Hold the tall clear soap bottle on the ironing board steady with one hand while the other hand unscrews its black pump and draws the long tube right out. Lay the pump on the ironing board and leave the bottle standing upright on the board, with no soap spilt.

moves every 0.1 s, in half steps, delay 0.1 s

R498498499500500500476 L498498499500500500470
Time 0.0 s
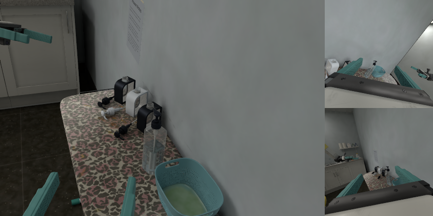C532 R483587334505507600600494495110e416522275 L415587472597507476479468408110e328514437

R498502503496498502500 L501500498507500500500
R496508507489498502500 L506502494518502502500
R493516517477496506500 L517504489537506505500
R491526528462492511500 L527506484561508509500
R490536537449492512500 L537510481577514510500
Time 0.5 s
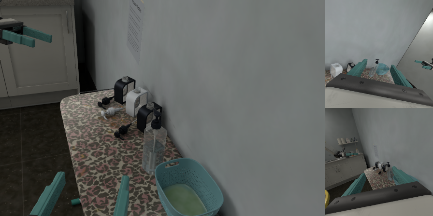C532 R482591339500525597600499500086e414518280 L419588471595518476476495403080e330511433

R491542539440494511500 L540512479585520513500
R490546544437496509500 L540510479588526512500
R494546546436500503500 L542510477587532514500
R499550549435502493500 L540510479584538515500
R500554555438500485500 L539510478581542515500
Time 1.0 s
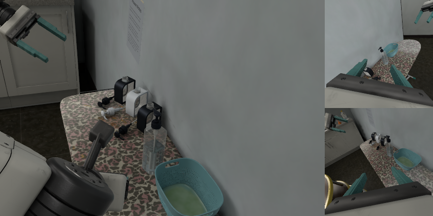C532 R481605351497575566600504500086e407510298 L431592465585549478449561439080e333505422

R503556564442500476500 L538510479578548516500
R509560573447502467500 L539510478574552515500
R514562581462500460500 L539508478571556516500
R515564589475498455500 L539508478567560518500
R516564592488498456500 L539508478563564520500
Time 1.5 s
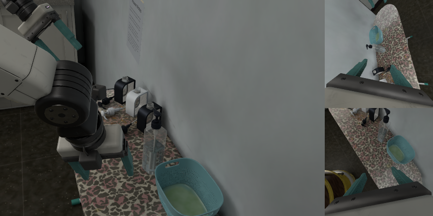C532 R485622373525592531596473504086e402508321 L443594459565574483429567523080e340503418

R516564595502500458500 L538510479559568520500
R518564596513506463500 L536508478554572519500
R515564596525510469500 L533508479551574521500
R515564594538518479500 L536506478547576524500
R515562589549526492500e595584501 L537506477541578525500
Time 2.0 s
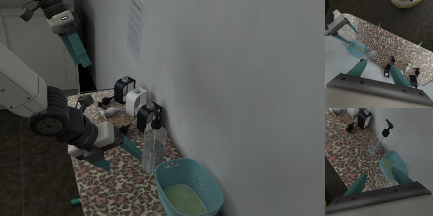C532 R490639401554574540583445489086e413520335 L453597454537592490463525590080e355508418

R514556584554528502500 L536506478534580528500
R514546574556526510500 L535506480529582529500
R515538558557526516500 L533506479523580527500
R517532547559528520500 L529504481517576525500
R518526538555526522500 L523502484513560520500
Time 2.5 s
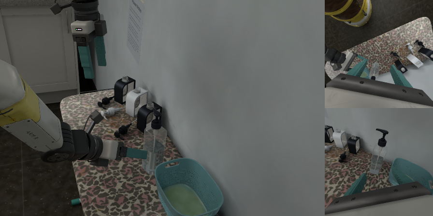C532 R494650422562553558578471444086e436545330 L464599448507600497536500593080e376520419

R519520529549522520500e553592468 L514502490507538514500
R516514520538518515500e537574477 L506498494502520508500
R509510511524512511500
R505504503513506506500
hold
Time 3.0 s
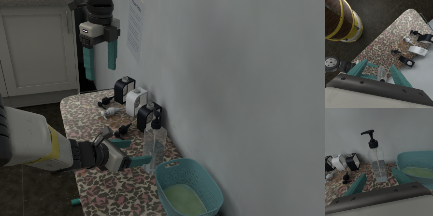C532 R498654427564543563570500429086e444560324 L466599447499600500554500584080e382525418

hold
L498500499
hold
L498498496
R497498498
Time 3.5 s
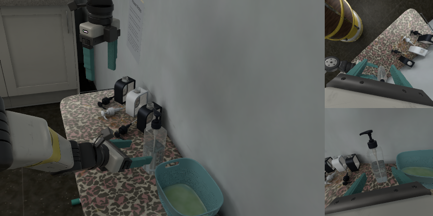C532 R498654427564543564570500429086e444561324 L466599447499600500553500585080e383525418

L497498498
hold
hold
R500498500
R506504506 L499500494501504498500
R516510515 L502502489501510498500
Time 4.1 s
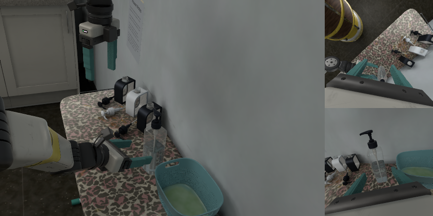C532 R499655428564543564570500429086e445561324 L466599447500600500554500584080e382525418

R531520530 L506504487500520500500
R543530543 L510506485500528500500
R547532545 L511508483500532500500
R542528542 L512508479500534500500
R534522532 L509506479500534500500
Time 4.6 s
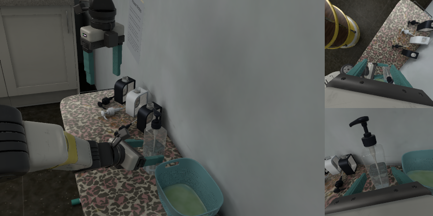C532 R510662439564543564570500429086e445574333 L469601443500600500574500567080e384526418

R522514524 L508506481500530500500
R514508514 L507504486500520500500
R507504507 L505502489500512500500
R503500502 L500500493500506500500
Re498504506
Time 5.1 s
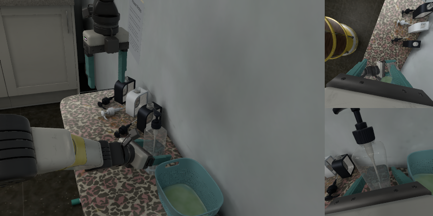C532 R515665443564543564570500429086e445579337 L471603439499600500585500552080e385527417

L498498499
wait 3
L497498498
R499496497
hold
hold
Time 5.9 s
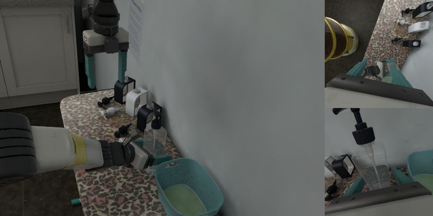C532 R515665443564543564570500429086e445579337 L471603439500600500585500553080e385527417

hold
R498498499500500500467
hold
hold
hold
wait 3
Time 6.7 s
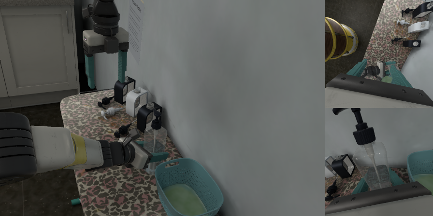C532 R515665443564543564570500429057e445579337 L471603439500600500585500553080e385527417

hold
R495494497501500498496 L499498497
R489490495 L502502494500502500500
R477484492 L503504488500506500500
R459480485 L504506486501512498500
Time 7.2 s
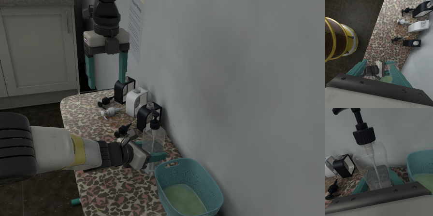C532 R512664442565542564570500429057e445577336 L472603438499600500586501551080e386528417

R441484480e497468491 L507508486501516498500
R431490478e497470491 L509510482500520500500
R426496475e498478492 L512512479500524500500
R427498473 L513514477500524500500
R435500479 L513514477500524500500
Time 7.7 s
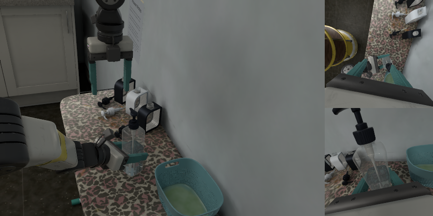C532 R494662436565542564570500429057e444568332 L475607433500600500595500533080e389530416

R449506483 L512514479500524500500
R463508487 L510512481500520500500
R477508492 L509510482501516498500
R486508496 L506506487501512498500
R492504497 L504504491500508500500
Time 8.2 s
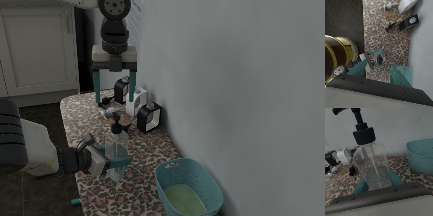C532 R485665433565542564570500429057e445569332 L478610429500600500599500515080e391532415

R496500499 L503502492
hold
hold
hold
hold
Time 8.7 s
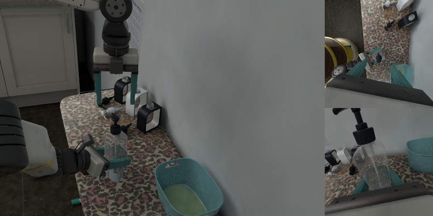C532 R484665433565542564570500429057e445569332 L479611428500600500599500514080e392533415

hold
hold
L496500499
hold
hold
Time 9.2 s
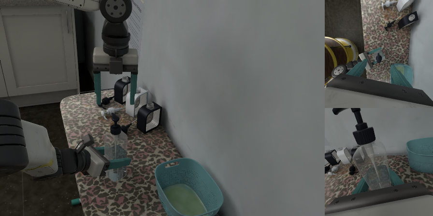C532 R484665433565542564570500429057e445569332 L479611428500600500599500514080e392533415

hold
L498510499500502500500
L498526499
L498550499500504500500
L499570497500506500500
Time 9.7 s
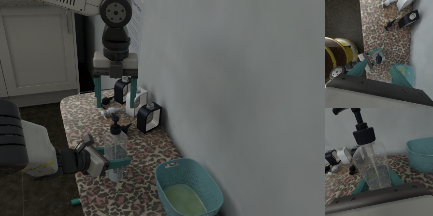C532 R484665433565542564570500429057e445569332 L479617428499600500599501512080e393534416

L499576497
R498498499500500500500 L497572498501504498500
L496556499
L498538499
L498522499
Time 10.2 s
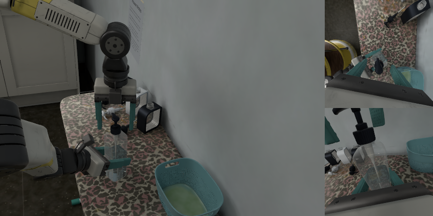C532 R484665433564542564570500429057e445569332 L479635428500600501600500509080e395539418

L498510499
L498504499
hold
hold
hold
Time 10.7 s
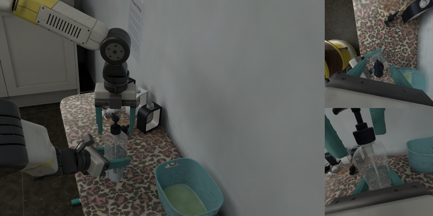C532 R484665433564542564570500429057e445569332 L479637428500600501600500509080e396540418

L498496499500500500460
L498498499500500500460
L497498498500500500460
L497498498500500500460
L498498499500500500460
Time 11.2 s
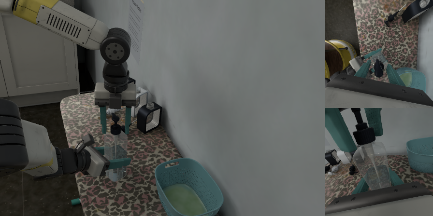C532 R484665433564542564570500429057e445569332 L479637428500600501600500509040e396540418

L498498499500500500460
hold
hold
L498498499500488500500
L498498499500464500500
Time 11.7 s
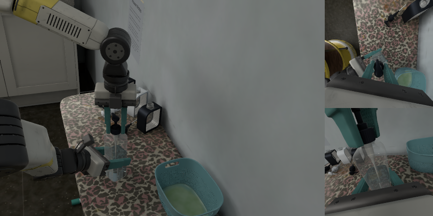C532 R484665433564542564571500429057e445569332 L479637428500600500599500512031e396540418

L498498499500438500500
L498498499500412500500
L498498499500396500500
L498498499501394498500
L498498499501394498500
